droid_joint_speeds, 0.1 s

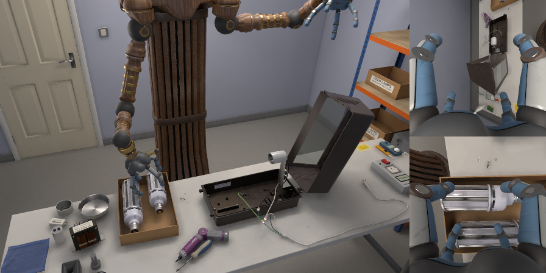R joints 74 18 -65 99 39 -105 51, 576 -327 124, 4 37 -93, 64 -72 -26, 141, tips 0 -81 179, 80 0 179, 0 80 179, -80 0 179. L joints 94 85 -46 96 -60 97 -132, 523 597 807, 51 -51 -69, -78 -61 -13, 195, tips 0 110 179, 110 0 179, 0 -110 179, -110 0 179. Torso joints 654. Camera 1811 -452 1197, -79 26 -55, 31 95 1

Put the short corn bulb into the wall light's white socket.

[-0.02, -0.10, -0.02, -0.11, -0.12, 0.15, -0.02, 0.28, 0.000, 0.000, 0.000, 0.000, 0.000, 0.000, 0.000, 0.000, 0.000, 0.000, 0.000, 0.000, 0.00, 0.00, 0.00, 0.00, 0.00, 0.00, 0.00, 0.00, 0.000, 0.000, 0.000, 0.000, 0.000, 0.000, 0.000, 0.000, 0.000, 0.000, 0.000, 0.000, 0.000]
